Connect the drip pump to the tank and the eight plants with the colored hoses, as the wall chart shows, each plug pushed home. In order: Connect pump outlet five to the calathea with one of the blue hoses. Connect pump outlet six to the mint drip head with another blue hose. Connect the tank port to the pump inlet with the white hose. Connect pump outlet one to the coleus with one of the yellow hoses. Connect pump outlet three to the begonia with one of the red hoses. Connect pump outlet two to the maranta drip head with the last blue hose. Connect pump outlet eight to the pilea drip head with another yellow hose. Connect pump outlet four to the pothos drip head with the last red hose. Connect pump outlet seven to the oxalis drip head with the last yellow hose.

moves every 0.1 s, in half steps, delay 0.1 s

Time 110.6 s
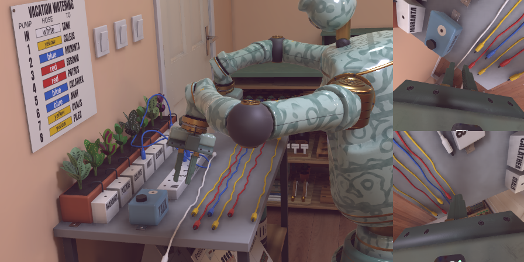C517 R519633714503595532412487545000e568579747 L484630578471594481595530504019e523578520

R509502522
hold
hold
hold
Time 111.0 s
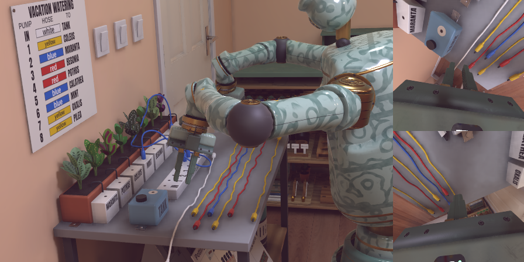C517 R521633718503595532412487545000e573580750 L484630578471594481595530504019e523578520

hold
hold
hold
hold
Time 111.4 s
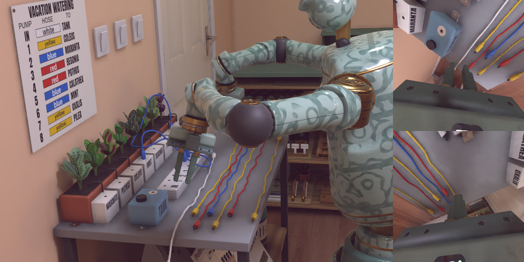C517 R520633718503595532412487545000e572580750 L484630578471594481595530504019e523578520

hold
hold
hold
R502500499500500500519 L500504494499504496500
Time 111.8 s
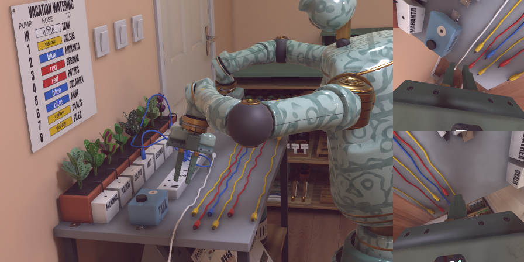C517 R520633718503595532412487545000e572580750 L484630578471594481595530504019e523578520

L498512486497510490500
L493522473492518482500
L490530463490522476500
L490534463491522478500
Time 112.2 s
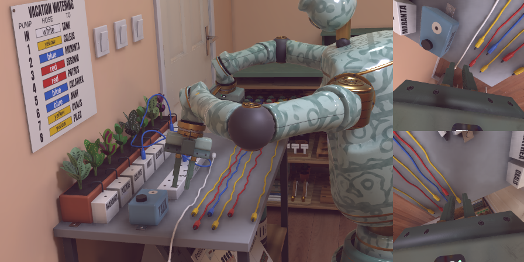C517 R521633718503595532412487545019e572580750 L482634574478595480598521494019e523580519

L493532471494518481500e503528495
L494530475493516485500e502562499
L492534475493514485500e506598505
R500498500 L493542473494512487500e512614511
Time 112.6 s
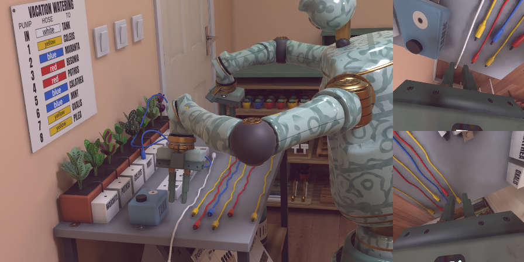C517 R521633718503595532412487545019e572580750 L481640568488597477598507480019e524587518

L495538477497510490500e514592510
L496526482498506494500e511558509
L498512492e504528507
L501502497e501510504
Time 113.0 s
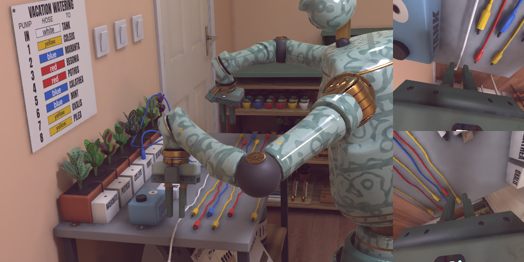C517 R520633718503595532412487545019e572580750 L479647563494597476597500474019e526605520

L502498499498500501500
hold
hold
L500506500500502500500e503516503
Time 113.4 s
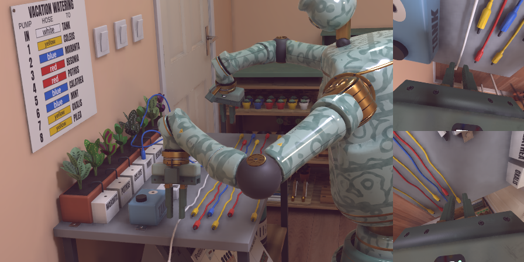C517 R520633718503595532412487545019e572580750 L479647563493597475597500474019e526607520

L501512497500506500500e510534505
L502522493500510500500e518556511
L501526491500512500500e524568515
L501526491500510500500e523564518
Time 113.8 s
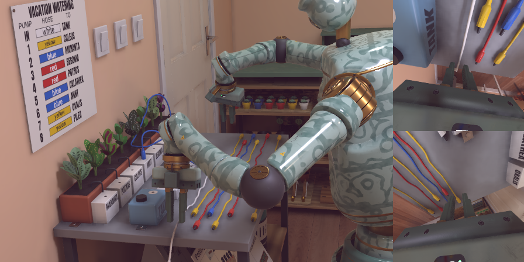C517 R520633718503595532412487545019e572580750 L479651562492597476595500468019e530617522

L500522494e518548515
L501516496e512530511
L501510497
hold
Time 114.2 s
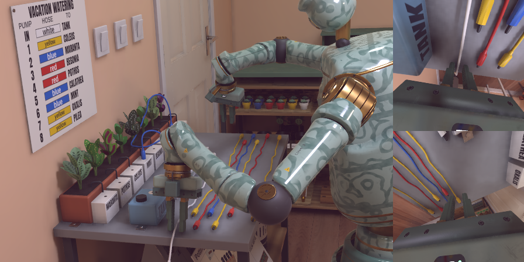C517 R520633718503595532412487545019e572580750 L479655561492597476594500466019e532624525

hold
hold
L499500498500500500481
hold
hold
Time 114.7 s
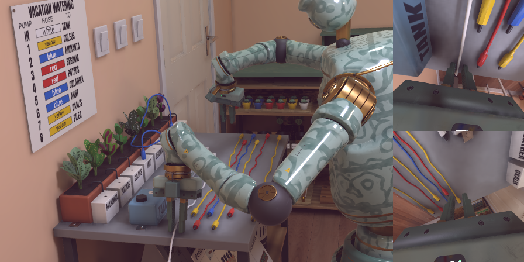C517 R520633718503595532412487545019e572580750 L479655561492597476594500466003e532624525

L502500499
hold
hold
L502492499
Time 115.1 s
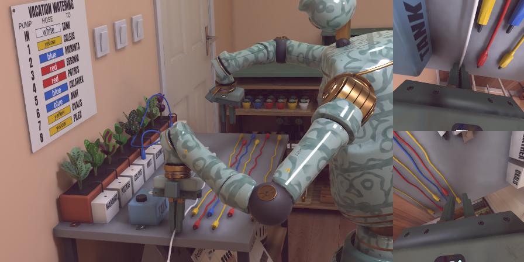C517 R520633718503595532412487545019e572580750 L479655561491597476594500466003e532624525

L501480502498500501500
L501462502
L501448502496502501500
L501438502496500501500
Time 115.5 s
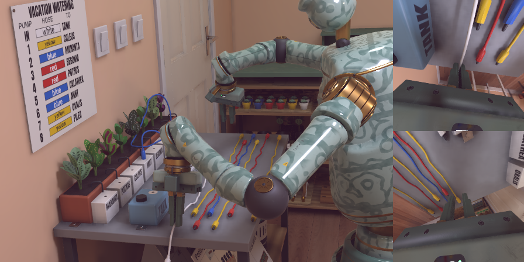C517 R520633718503595532412487545019e572580750 L479649561491596474594500465003e529617522

L500434506496500501500
L502434514494500502500
L503434522492500502500e471416501
L506444532494498502500e470418512
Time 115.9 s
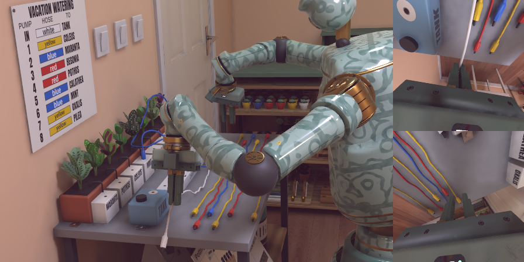C517 R520633718503595532412487545019e572580750 L479635564489595470594500465003e523601521

L508460544496498501500e471430522
L512480557498498501500e469450535
L514496565498496501500
L514512565500496500500
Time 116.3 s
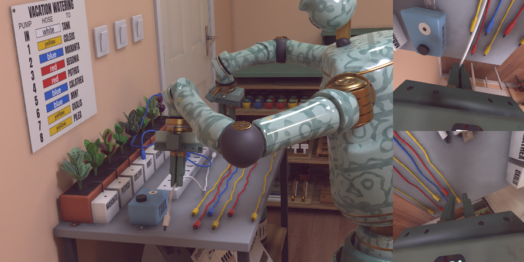C517 R520633718503595532412487545019e572580750 L482630575489594467595500468003e517590528

L514522558503496501500
L514532550506496500500
L512540544506496498500
L511542541506496498500
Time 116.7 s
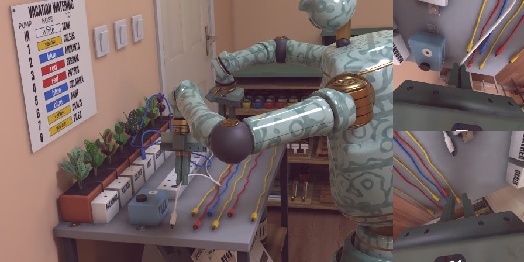C517 R520633718503595532412487545019e572580750 L484637586491595469596500471003e513593535

L512542538506496498500
L510540532
L509538529504498501500
L508536525504498501500
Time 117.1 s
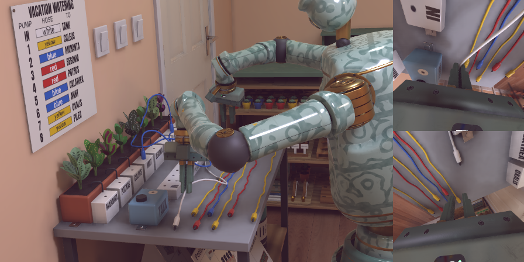C517 R520633718503595532412487545019e572580750 L486646593492596472596500473003e513600540

L507536521504498501500
L506532519504500499500
L508528518504500499500
L507522515
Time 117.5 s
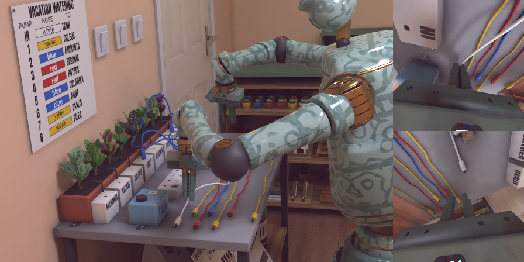C517 R520633718503595532412487545019e572580750 L487653597493596474596500474003e513606543

L503514510
L501506504
hold
hold
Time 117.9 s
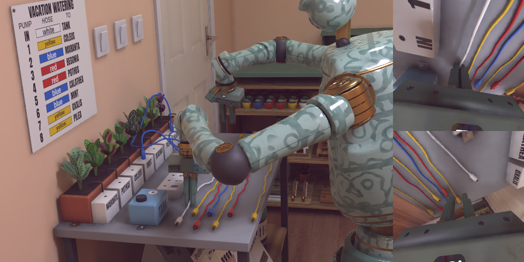C517 R520633718503595532412487545019e572580750 L487655599493596475596500474003e513608544

hold
L502498499500500500516
hold
hold
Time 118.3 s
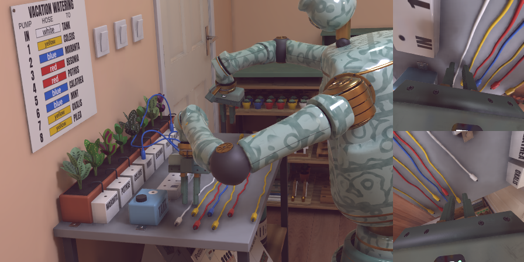C517 R520633718503595532412487545019e572580750 L487655599493597475596500474019e513608544

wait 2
R499502503502496499500 L499496498
R495504504508490498500 L498490494498498501500
R487510506513482496500 L499484490497498503500
R481516506519476494500 L497478484493500504500
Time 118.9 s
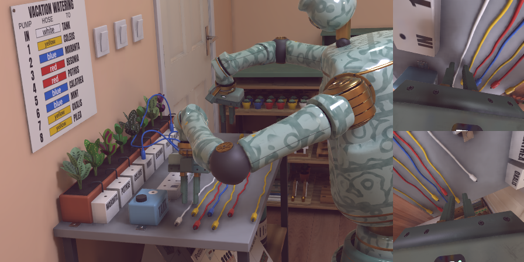C517 R520634719503594535410487542019e572580749 L487654598493596474597500474019e513607544

R476524510525470492500 L493478473489500506500
R472530511527466491500 L490478461483500507500
R472534511527466491500 L488486449478500511500
R474536510527466491500 L486490444475500512500
